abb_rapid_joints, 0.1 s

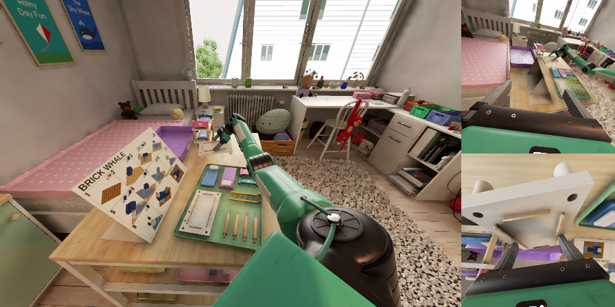R joints 62 36 3 33 -128 86 96, 778 -583 91, 50 43 -75, -77 61 -17, 85. L joints 57 47 -15 105 -77 76 -17, 593 248 402, 38 -86 -35, -91 -42 5, 110. Torso joints 509. Base. Head -45 34. Camera 108 -52 581, 59 -59 -55, -71 -71 0
T_ROB_R: MoveAbsJ [61.9,35.6,3.4,33.4,-128.0,86.3,95.8], vmax, fine, tool0;
T_ROB_R: g_MoveTo 84.6;
T_ROB_L: MoveAbsJ [56.5,47.0,-15.3,105.3,-76.9,76.5,-16.5], vmax, fine, tool0;
T_ROB_L: g_MoveTo 110.0;
Set_torso [508.8];
Set_base [0.0,0.0,0.0];
Set_head [-45.0,33.9];

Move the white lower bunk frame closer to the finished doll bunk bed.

T_ROB_R: MoveAbsJ [61.9,35.3,5.4,30.7,-126.9,85.6,103.6], vmax, fine, tool0;
T_ROB_R: g_MoveTo 74.6;
T_ROB_L: MoveAbsJ [56.5,47.0,-15.2,105.3,-76.8,76.5,-16.5], vmax, fine, tool0;
Set_head [-44.9,33.9];
